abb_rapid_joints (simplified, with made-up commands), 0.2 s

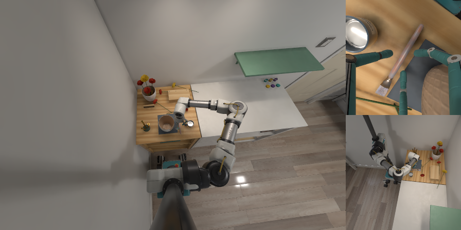R joints 92 38 -107 108 -96 77 159, 432 -96 836, -2 -4 -100, -4 100 -4, 50, tips 0 -31 200, 27 16 200, -27 16 200. Torso joints 350. Base. Camera 71 -11 1853, 42 -3 -91, -8 -100 0
MoveAbsJ [92.1,38.1,-106.6,108.2,-95.6,76.8,158.7], v10, fine, tool0;
g_MoveTo 49.9;
Set_thumb [0.0,-31.2,199.7];
Set_index [27.2,15.7,199.8];
Set_middle [-27.2,15.6,199.7];
Set_torso [350.2];
Set_base [0.0,0.0,0.0];

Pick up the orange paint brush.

MoveAbsJ [90.4,37.0,-107.6,106.8,-97.2,76.0,158.5], v100, fine, tool0;
g_MoveTo 50.4;
Set_thumb [0.0,-31.4,199.8];
Set_index [27.5,15.9,199.8];
Set_middle [-27.4,15.9,199.8];
Set_base [0.0,-0.1,0.0];
